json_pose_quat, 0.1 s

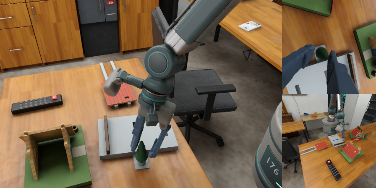R 560 -132 68, 32 13 -94, 77 -61 18, 36. Base. Camera 689 296 608, -24 -74 -63, -95 31 0
{"arm": {"position": [0.560, -0.132, 0.068], "rotation": [0.014, 0.881, 0.441, 0.172], "gripper": 0.036}, "base": [0.000, 0.000, 0.000]}

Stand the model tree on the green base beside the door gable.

{"arm": {"position": [0.559, -0.132, 0.063]}}
